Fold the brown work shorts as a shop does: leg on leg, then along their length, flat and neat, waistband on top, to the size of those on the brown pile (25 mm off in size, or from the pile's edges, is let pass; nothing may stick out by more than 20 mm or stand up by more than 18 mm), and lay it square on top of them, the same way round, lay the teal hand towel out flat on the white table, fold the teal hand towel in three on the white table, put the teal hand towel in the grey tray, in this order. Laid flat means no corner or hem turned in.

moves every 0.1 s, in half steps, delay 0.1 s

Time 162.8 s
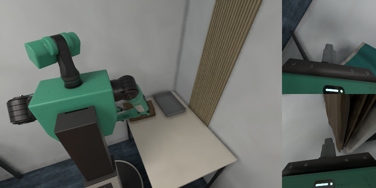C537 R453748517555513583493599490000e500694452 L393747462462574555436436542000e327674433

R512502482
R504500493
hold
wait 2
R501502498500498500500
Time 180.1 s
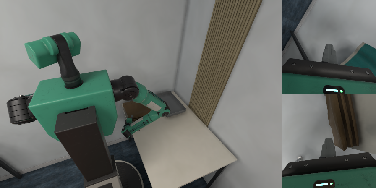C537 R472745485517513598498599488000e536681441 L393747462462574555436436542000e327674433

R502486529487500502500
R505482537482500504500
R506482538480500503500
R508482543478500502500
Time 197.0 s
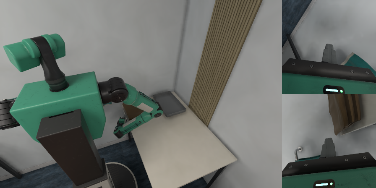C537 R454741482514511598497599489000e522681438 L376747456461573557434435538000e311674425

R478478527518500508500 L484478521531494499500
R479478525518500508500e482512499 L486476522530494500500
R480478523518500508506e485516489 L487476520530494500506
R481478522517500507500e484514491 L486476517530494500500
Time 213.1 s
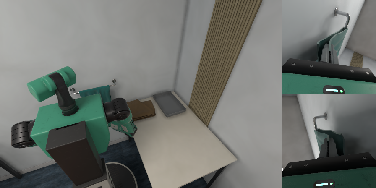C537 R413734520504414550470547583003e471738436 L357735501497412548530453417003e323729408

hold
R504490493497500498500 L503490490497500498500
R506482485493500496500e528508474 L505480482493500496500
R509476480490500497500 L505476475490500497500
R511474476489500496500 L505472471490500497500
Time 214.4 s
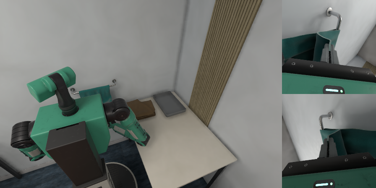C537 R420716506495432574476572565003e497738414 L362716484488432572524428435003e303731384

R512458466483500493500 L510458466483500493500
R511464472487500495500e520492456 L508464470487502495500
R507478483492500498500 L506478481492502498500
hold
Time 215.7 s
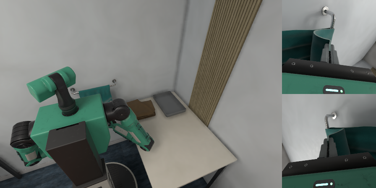C537 R423707499492442581479581555003e504735402 L364708477486441580520420444003e300731375

hold
R499496497 L501496498
R499490497498500499500e499492497 L501490498e503494499
R501482498e501482498 L499482497e503484499
R502474497e500474500 L499474497e500474500
R499468497e499466502 L499466497e502466501
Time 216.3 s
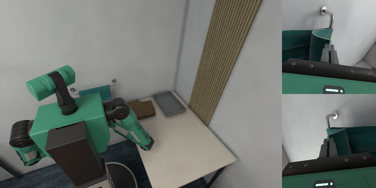C537 R423705499492443582480581555003e505734402 L364705477486441580520420444003e300730375

R499458497e497460501 L501458498e502460501
R501452498e497458501 L501452498e502458501
R501448498e500458500 L499446497e499458502
R501450498e499460502 L499450497e499458502
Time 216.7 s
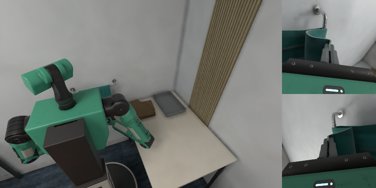C537 R423695499492443582480581555003e505725402 L364695477486441580520420444003e300721375

R501456498e499460502 L501456498e502460501
R499458497e497460501 L501458498e502460501
R499458497e497460501 L499458497e502460501
R499460497e497460501 L499460497e502460501
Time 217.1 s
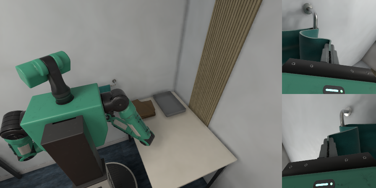C537 R423685499492443582480581555003e505716402 L364685477486441580520420444003e300712375

R501458498e499460502 L501460498e502460501
R501458498e499460502 L501460498e501460503
R501460498e499460502 L501460498e501460503
R499458497e497460501 L499458497e500460500
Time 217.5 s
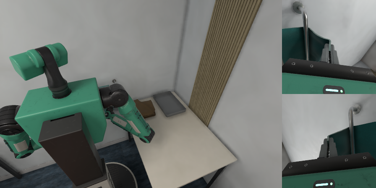C537 R423677499492443582480581555003e505707402 L364677477486441580520420444003e300703375

R499458497e497460501 L499458497e502460501
R501460498e497460501 L499460497e502460501
R501458498e499460502 L501458498e502460501
R501458498e499460502 L501458498e502460501
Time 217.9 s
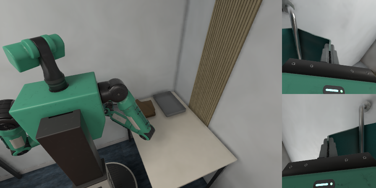C537 R423668499492443582480581555003e505699402 L364668477486441580520420444003e300695375

R500456496e499460502 L499456497e501460503
R500460496e498460499 L499460497e500460500
R501460498e497460501 L499460497e502460501
R501458498e499460502 L502458497e502460501
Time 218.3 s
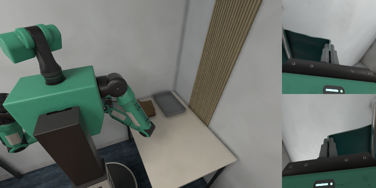C537 R423659499492443582480581555003e505690402 L364659477486441580520420444003e300686375

R501458498e499460502 L501458498e501460503
R499458497e497460501 L501458498e501460503
R499458497e497460501 L499458497e502460501
R500456496e499460502 L499456497e500460500
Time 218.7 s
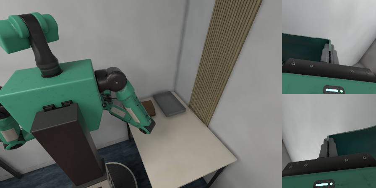C537 R423650499492443582480581555003e505681402 L364650477486441580520420444003e300677375

R502458497e499460502 L499458497e502460501
R501460498e497460501 L499460497e501460503
R501462498e497460501 L502464497e502460501
R499468497e499460502 L502468497e502460501
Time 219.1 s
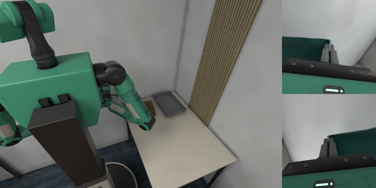C537 R423641499492443582480581555003e505672402 L364641477486441580520420444003e300668375

R499478497e499468502 L499478497e502470501
R501486498e497484501 L499486497e502484501
Le502496501
hold
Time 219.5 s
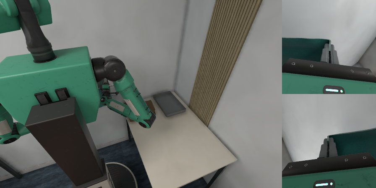C537 R423638499492443582480581555003e505665402 L364638477486441580520420444003e300661375

hold
hold
hold
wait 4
R496478503497500498500 L497478505495500497500
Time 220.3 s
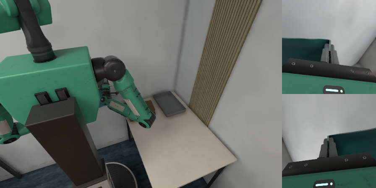C537 R423637499492443582480581555003e505665402 L364638477486441580520420444003e300662375

R494456510493500496500 L496456511489500496500
R494446515489500496500 L494446515487500495500
R494442515487500495500 L492444514487500495500
R493438517485500494500 L493438517487500495500e498496515
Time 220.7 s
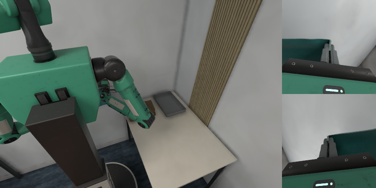C537 R422630502491447585482584551003e503666401 L363630480484447583518416450003e300661375

R492436518485500494500 L492434518485500494500e502496522
R492434518485500494500 L492432518483500493500e507498524
R494430519485500494500 L492430518483500493500e508498530
R494426519483500493500e456514542 L492428518483500493500e512496541
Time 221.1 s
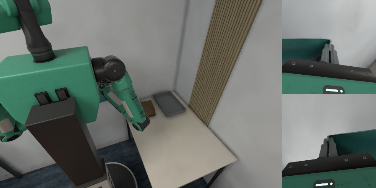C537 R420617506489458590486590540003e493669399 L361616485482457589515410460003e300661379

R492428518482500495500e472508574 L492428518481500494500e511494550
R494430519481500494500 L492428518481500494500e512488560
R495430518482500492500 L495430518482500492500e515482568
R494430515482500492500 L496430516482500492500
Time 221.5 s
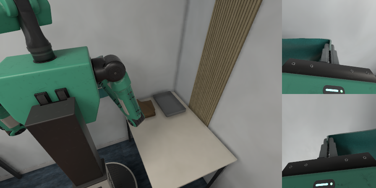C537 R419601511488471595489595528003e486671413 L359601489480471594510404473003e303659390

R492430514483500493500 L495430513483500493500
R493432512485498494500 L494432510485500494500
R493434512487500495500 L493434512487500495500
R495436513487500495500 L494434510487500495500
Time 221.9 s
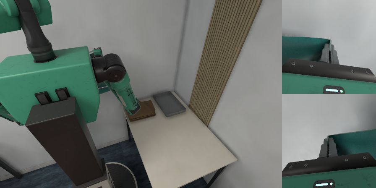C537 R417586515486483598494599516003e478667436 L358586493479484596505401485003e307654405

R496438511487500495500 L494436510487500495500
R497440510487500495500 L495440509487500495500
R497442510489500496500 L495444509489500496500
R498446508489500496500 L496446507489500496500
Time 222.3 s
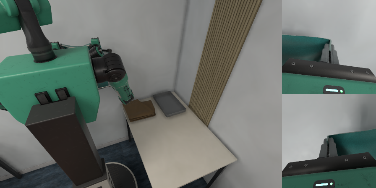C537 R416573518486494599498600506003e466659456 L356573496479495598502400495003e311646421

R497450505489500496500 L497450505490500494500
R497452505491500495500 L498454503490500494500
R497456505491502495500 L496458503490500497500
R498462503490502497500 L496462503492500498500
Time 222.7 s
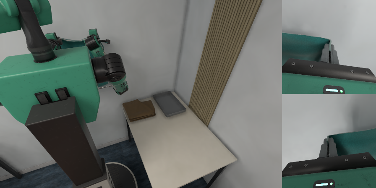C537 R415562520485502599501600498003e456648470 L356562499479504598499400503003e316636432

R499468502492500498500 L496468503493500496500
R498480499 L498480499
L502492497498498499500
hold
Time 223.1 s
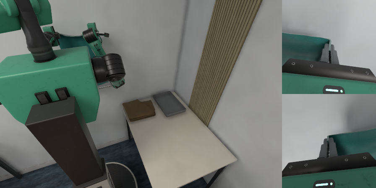C537 R415556522486508599503600492003e450640478 L355556500479509597497400508003e319630438

R502496497 L500498496500500500500
hold
hold
hold
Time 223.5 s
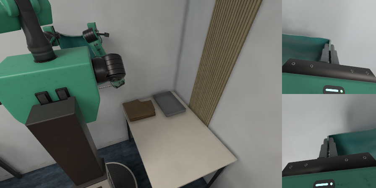C537 R415556522486508599503600493003e450639478 L355556500478509597497400508003e319629438

L497498496
R500498496
hold
hold
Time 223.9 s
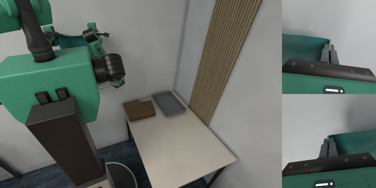C537 R415556522486508599503600493003e450639478 L355556500478509597497400508003e318629438

hold
hold
hold
hold
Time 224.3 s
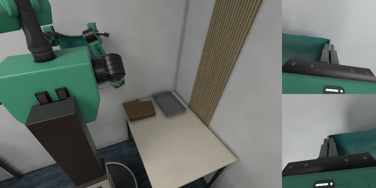C537 R415556522486508599503600493003e450639478 L355556500478509597497400508003e318629438

hold
hold
hold
hold
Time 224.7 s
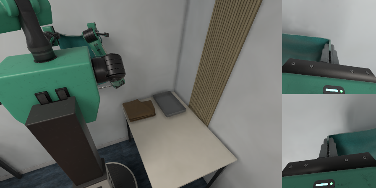C537 R415556522486508599503600493003e450639478 L355556500478509597497400508003e318629438

hold
hold
hold
hold
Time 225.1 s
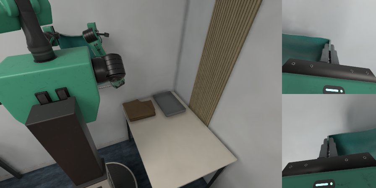C537 R415556522486508599503600493003e450639478 L355556500478509597497400508003e318629438

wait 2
B500500498
B501500493
B502499487
B502498480
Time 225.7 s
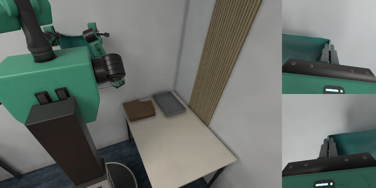C537 R416556522487508599503600493003e451639477 L356556500479509597497400508003e319629439

B503497473
B504496467
B505496461
B505495455
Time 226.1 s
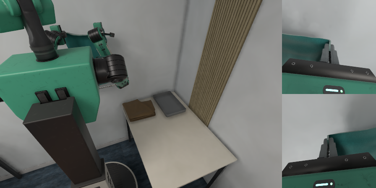C537 R429556522494508600503600492003e460639476 L367556506487509599498400509003e326630448

B505495449
B506494443
B507493439
B507493435
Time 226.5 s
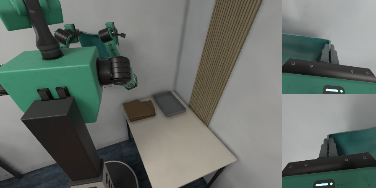C537 R455556521510508599501600492003e478639470 L391556514502509600499400509003e341629463

B508493430
B508492427
B508491424
L500498496 B508491421
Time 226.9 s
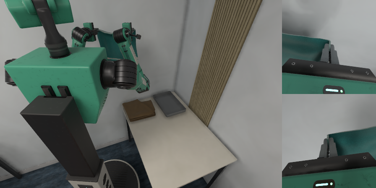C537 R488556512530508595500600492003e501639458 L425556519523509597501400509003e365629480

B509491419
B509491418
B509491417
B509491417
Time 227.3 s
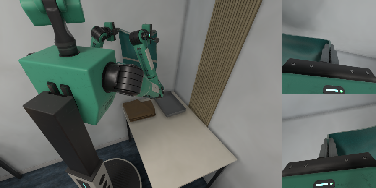C537 R525556493553508585498600492003e523639437 L465556516546509588503400508003e397629492

B509491416
B509491417
B509491418
B509491421
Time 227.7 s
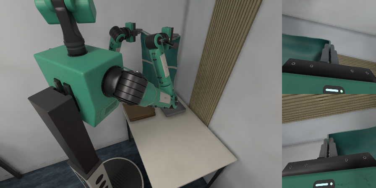C537 R556556465572508569496600493003e541639411 L504556502567509574505400507003e433629496

B508492423
B508492425
B508492429
B508493433
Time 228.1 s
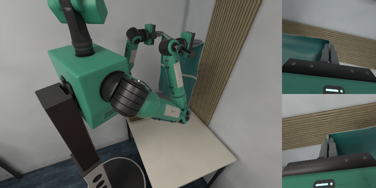C537 R579556433587508550494600494003e550639384 L536556481583509556507400506003e466629492

B507494438
B506494442
B506494446
B505495452
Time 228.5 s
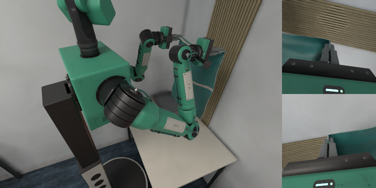C537 R591556403594508532493600496003e553639361 L558556458592509539508400505003e491629483

B504496459
B504496464
B504497470
B503498477
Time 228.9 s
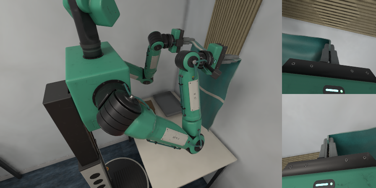C537 R595556381598508519493600497003e553639345 L570556440596509526508400503003e507629474

B502498484
B501499490
hold
hold
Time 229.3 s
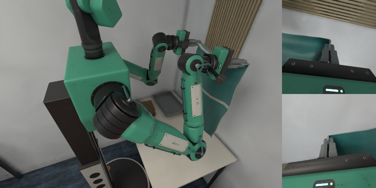C537 R596556373599508514493600497003e552639338 L575556433597509521508400503003e513629470

hold
hold
hold
hold
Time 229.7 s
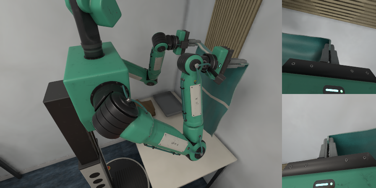C537 R596556373599508514493600497003e552639338 L574556433597509521508400503003e513630470

hold
R496498500
hold
hold
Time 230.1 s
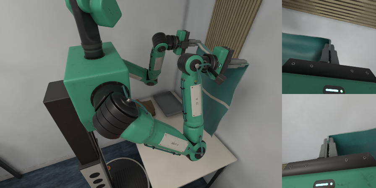C537 R596556373599508514493600497003e552639338 L574556433597509521508400503003e513630470

hold
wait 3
R496500500 L496500500
R496506500e498510499 L496506500e499510502
R497516501e500520500 L497516501e499520502
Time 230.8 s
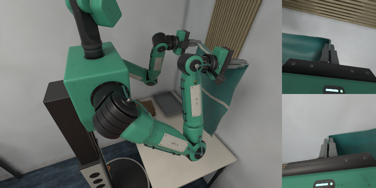C537 R596556373599508514493600497003e552640338 L574556433597509521508400503003e513630470

R497526501e500530500 L497526501e499530502
R497534501e498538499 L497536501e497538501
R497544501e494546494 L497546501e494546503
R496546500e492550493 L496546500e494548503
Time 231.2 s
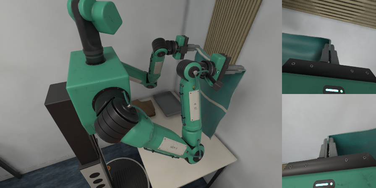C537 R596564373599508514493600497003e551646338 L574564433597509521509400503003e513636470

R496542500e497546498 L496540500e496544503
R496540500e498544499 L497540498e499542502
R497540501e498542499 L497540501e499544502
R497536501e500540500 L497536501e500542500
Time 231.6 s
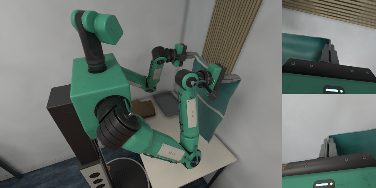C537 R596574373599508514493600497003e550656337 L574574433597509521508400503003e512646470

R497536501e500540500 L496536500e500540500
R496536500e500540500 L496536500e500540500
R496538500e499542497 L496540500e499542502
R496536500e500540500 L498538499e499540502
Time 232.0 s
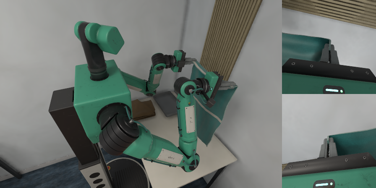C537 R596582373599508514493600497003e550665337 L574582433597509521508400503003e512654470

R498538499e498542499 L498538499e499542502
R498536499e500540500 L497536501e500540500
R497536501e500540500 L496536500e500540500
R496536500e500540500 L496536500e499540502
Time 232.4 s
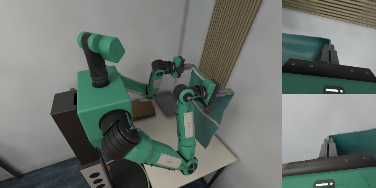C537 R596591373599508514493600497003e550673337 L574591433597509521508400503003e512663470

R496538500e498542499 L496538500e499542502
R496540500e499542497 L497540501e499542502
R497536501e500540500 L497538501e500540500
R497536501e500540500 L497538501e499540502
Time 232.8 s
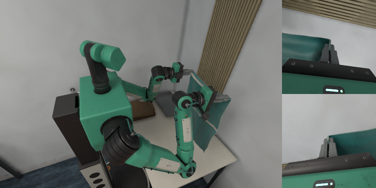C537 R596600373599508514493600497003e550682337 L574600433597509521508400503003e512672470

R497536501e500540500 L496536500e500540500
R497532501e503536502 L496530500e503536499
R497522498e508526507 L498520499e508526498
R497510498e506514506 L498510499e504516500
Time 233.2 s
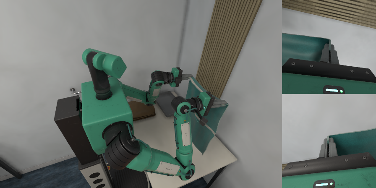C537 R596608373599508514493600497003e551690337 L574608433597509521508400503003e512680470

hold
hold
hold
R497500501
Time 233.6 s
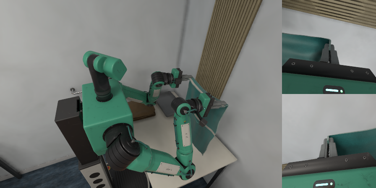C537 R596608373599508514493600497003e552692338 L574608433597509521508400503003e513682470

hold
L497500501
hold
hold
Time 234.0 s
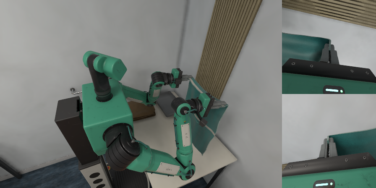C537 R596609373599508514493600497003e552692338 L574608433597509521508400503003e513682470

hold
hold
hold
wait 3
R506504515 L506504515
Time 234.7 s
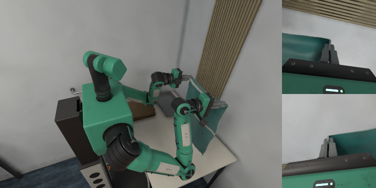C537 R596609373599508514493600497003e552692338 L574608433597509521508400503003e513682470

R516510529499500502500 L516510529499500502500
R524514543498500503500 L524516543498500503500
R529518551498500503500 L529518551498500503500
R534522558500500504500 L532522557498500503500
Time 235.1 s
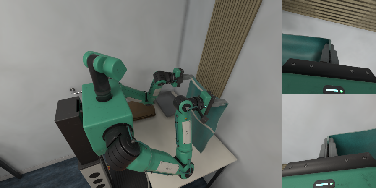C537 R601611380599510513491600496003e551693340 L579611440597511521510401504003e510684474

R538526563500500504500 L537524562498500503500
R542528565497498505500 L540528564498500503500
R545530564497498505500 L545532564499500506500
R548532561499500506500 L545532562499500506500
